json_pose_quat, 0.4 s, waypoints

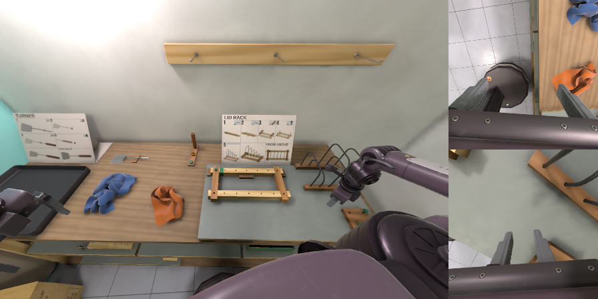R 225 -589 99, 0 0 -100, 28 -96 0, 32. L 398 325 327, 0 0 -100, 84 -54 0, 110. Base. Camera 128 -33 720, 65 -28 -70, -39 -92 0
{"right": {"position": [0.225, -0.589, 0.099], "rotation": [0.001, -0.990, -0.140, -0.001], "gripper": 0.032}, "left": {"position": [0.398, 0.325, 0.327], "rotation": [0.000, -0.878, -0.479, 0.000], "gripper": 0.110}, "base": [0.000, 0.000, 0.000]}

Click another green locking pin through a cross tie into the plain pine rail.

{"right": {"position": [0.139, -0.720, 0.093], "rotation": [-0.001, -0.990, -0.141, 0.000]}}
